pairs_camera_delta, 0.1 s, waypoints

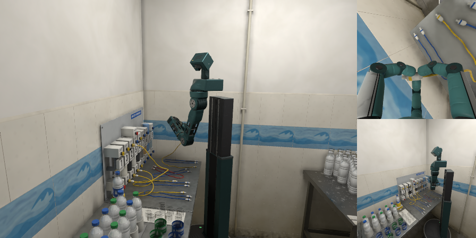R 73 180 2096, 30 83 46, -92 39 -11, 11, tips 0 -11 135, 10 6 135, -17 10 135. Base. Camera 849, 1 -98 -20

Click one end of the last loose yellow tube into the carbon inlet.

position x=-9 y=-34 z=-17 rotation rx=-0.1 ry=-5.0 rz=-2.7 grip=-11 thumb thumb_x=+0 thumb_y=+12 thumb_z=-10 index index_x=-19 index_y=-11 index_z=-17 middle middle_x=+23 middle_y=-13 middle_z=-18 | base forward=+0 left=+0 turn_left=+0.0
